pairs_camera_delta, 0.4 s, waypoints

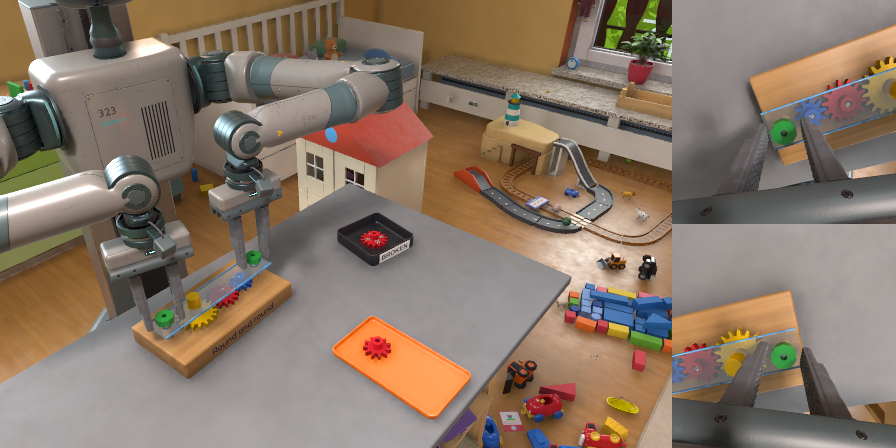R -295 158 940, 1 83 55, -85 29 -43, 43. L -164 63 1083, 1 83 55, -75 37 -55, 43. Base. Camera 738, -1 -83 -55

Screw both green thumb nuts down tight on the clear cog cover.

R: position x=+0 y=-1 z=+0 rotation rx=-0.4 ry=-54.0 rz=-35.8 | L: position x=+0 y=-1 z=+0 rotation rx=-0.5 ry=-53.9 rz=-35.8 | base forward=+0 left=+1 turn_left=+0.0
